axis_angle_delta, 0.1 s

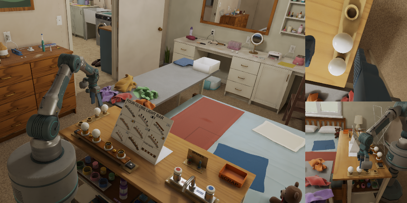R 613 315 925, 1 0 -100, 0 100 0, 74. Base. Camera -485 -1060 1863, 72 52 -46, 62 -78 7

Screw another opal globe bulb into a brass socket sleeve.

position: 0.0 -0.2 -1.3
